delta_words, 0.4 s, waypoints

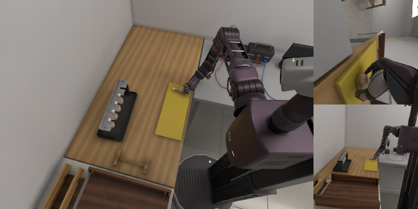R 187 944 688, -67 73 14, -20 0 -98, 30, tips 13 10 105, 13 68 105, 6 37 62, -8 34 55, -18 33 50. Base. Camera 1856, 1 85 52, 100 -1 0

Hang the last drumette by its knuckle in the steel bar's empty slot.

R right 0 close 11t500509500i500492500m500500500l500500500 B500500500
